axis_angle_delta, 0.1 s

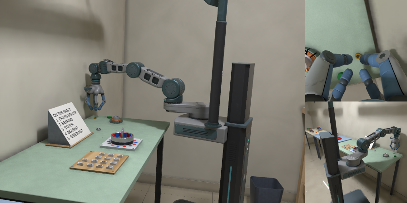R 749 97 79, 0 0 -100, 68 -74 0, 29, tips 0 -24 158, 24 0 157, 0 24 158, -24 0 158. Base. Camera -429 1643 456, 43 -89 -16, -89 -45 5

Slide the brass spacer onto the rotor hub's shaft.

position: 0.6 -0.4 -2.4; rotation: 0.10 -0.99 -0.01 0.5; gripper: 2.9; thumb: 0.0 0.0 0.0; index: 0.0 0.0 0.0; middle: 0.0 0.0 0.0; ring: -0.1 0.0 0.0
